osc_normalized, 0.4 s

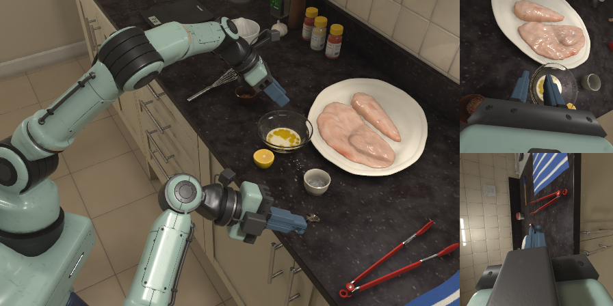R 537 177 1041, 89 26 -38, -25 -44 -86, 1. L 432 578 1011, 65 13 -75, 36 -92 16, 32. Camera 551 -339 1722, -19 68 -70, 96 26 0

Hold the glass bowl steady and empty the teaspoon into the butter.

[-0.010, 0.512, 0.017, -0.214, -0.021, 0.075, 1.00, 0.021, -0.003, -0.177, 0.000, 0.000, 0.000, 0.33]
